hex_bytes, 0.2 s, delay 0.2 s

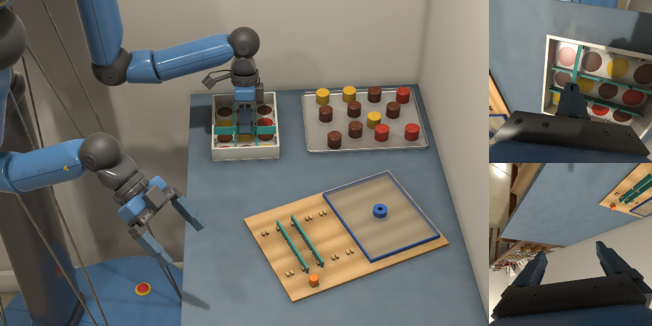R -163 1132 1023, 64 64 -42, 55 0 83, 94. L -52 1300 1548, -3 98 -21, -3 21 98, 3. Base. Camera 1358, -3 68 74, 100 4 0

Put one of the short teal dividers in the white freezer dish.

80080080080080080000080580C83C7FF7EC806FF6800800800
